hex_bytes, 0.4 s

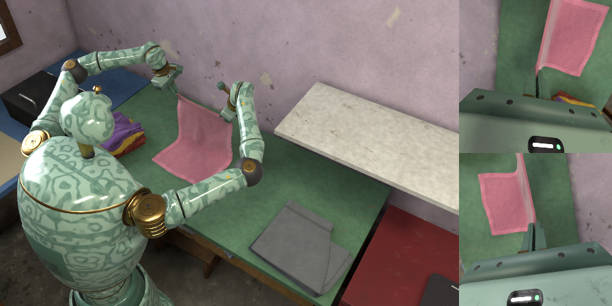R -11 1052 1198, -25 88 40, 54 -21 81, 3. L -219 1050 1340, 32 95 4, -55 22 -81, 3. Base. Camera 1296, 0 72 69, 100 0 0

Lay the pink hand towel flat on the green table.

6E699BA307AE8027E6FFB76765AA5B85680381CFF8800800800
